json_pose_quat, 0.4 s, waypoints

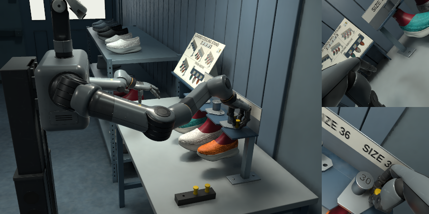R 735 -57 252, 4 8 -100, 99 13 5, 3, tips 18 36 123, 24 53 124, 6 58 124, -13 50 121. L 447 532 145, 33 20 -92, -94 0 -34, 96, tips 17 12 122, 29 -105 124, 6 -107 125, -18 -107 121. Base. Camera 189 -1221 834, 17 91 -38, 98 -18 2
{"right": {"position": [0.735, -0.057, 0.252], "rotation": [0.011, -0.658, -0.752, -0.045], "gripper": 0.003, "thumb": [0.018, 0.036, 0.123], "index": [0.024, 0.053, 0.124], "middle": [0.006, 0.058, 0.124], "ring": [-0.013, 0.050, 0.121]}, "left": {"position": [0.447, 0.532, 0.145], "rotation": [0.190, -0.707, 0.680, -0.049], "gripper": 0.096, "thumb": [0.017, 0.012, 0.122], "index": [0.029, -0.105, 0.124], "middle": [0.006, -0.107, 0.125], "ring": [-0.018, -0.107, 0.121]}, "base": [0.000, 0.000, 0.000]}

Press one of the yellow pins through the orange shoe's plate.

{"right": {"position": [0.735, -0.057, 0.254], "rotation": [0.011, -0.658, -0.752, -0.046], "gripper": 0.005, "thumb": [0.018, 0.035, 0.123], "index": [0.024, 0.054, 0.124], "middle": [0.006, 0.059, 0.124], "ring": [-0.013, 0.052, 0.121]}, "left": {"position": [0.446, 0.532, 0.146], "index": [0.029, -0.106, 0.124]}}
